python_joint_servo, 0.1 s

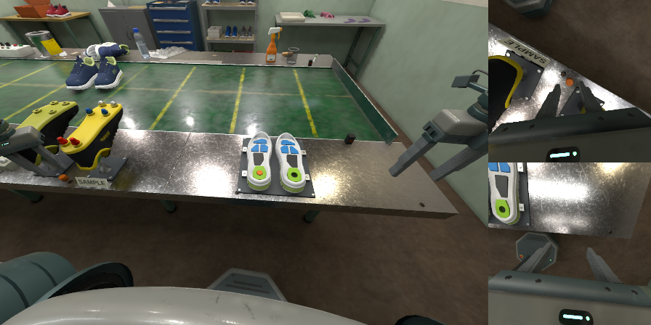R joints -44 110 58 125 -72 91 -129, 441 -391 207, 0 0 -100, 0 -100 0, 88. L joints 125 95 -123 81 -93 91 30, 399 772 61, 0 0 -100, -67 74 0, 46. Torso joints 707. Base. Head 8 49. Camera 130 12 543, 64 9 -76, 14 -99 0
right.servo_j([-0.769, 1.917, 1.009, 2.184, -1.252, 1.596, -2.252])
right.gripper.move(0.088)
left.servo_j([2.180, 1.651, -2.154, 1.422, -1.616, 1.585, 0.517])
left.gripper.move(0.046)
torso.move(0.707)
base.move(0.000, 0.000, 0.000)
head.move(0.140, 0.863)

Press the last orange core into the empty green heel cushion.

left.servo_j([2.180, 1.651, -2.153, 1.424, -1.616, 1.586, 0.519])
head.move(0.138, 0.862)
